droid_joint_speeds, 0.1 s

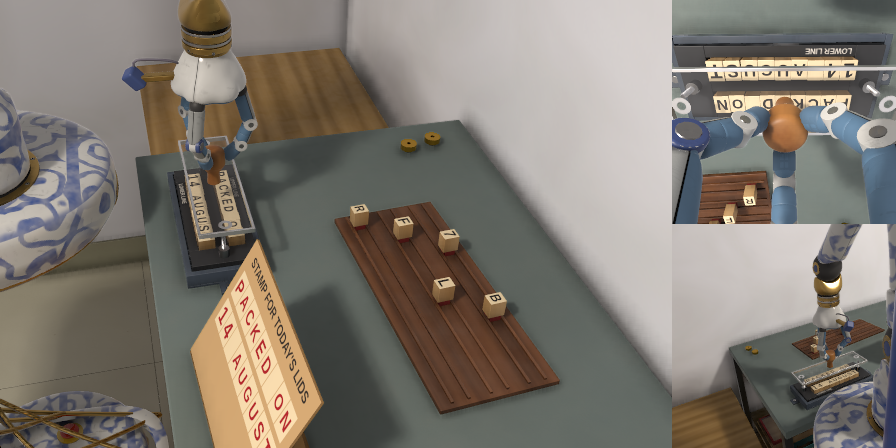R joints 23 9 20 136 -4 37 -59, 358 -14 922, -2 1 -100, 51 86 0, 25, tips 0 -20 146, 18 11 146, -18 11 146. Torso joints 527. Base. Camera 258 -929 1499, 23 76 -61, 96 -27 3

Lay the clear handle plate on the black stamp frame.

[0.03, 0.00, -0.02, 0.03, 0.00, -0.04, -0.04, 0.93, 0.000, 0.000, 0.000, 0.000, 0.000, 0.000, 0.000, 0.000, 0.000, 0.000, 0.000, 0.000, 0.00]
